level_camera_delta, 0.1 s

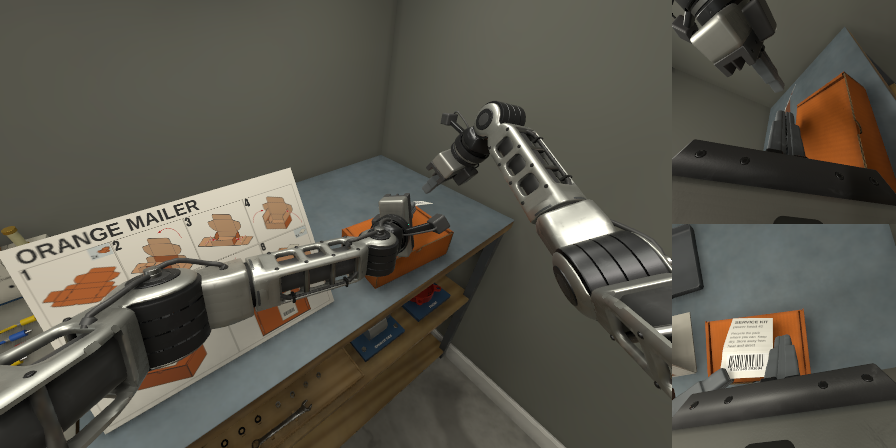R 222 333 571, -30 86 41, 81 0 59, 0. L 161 339 492, 47 19 86, 17 94 -30, 0. Base. Head -6 38. Camera 1369, 0 61 79, 100 0 0

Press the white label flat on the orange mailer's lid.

R500500500 L499502501500500500500 B500500500
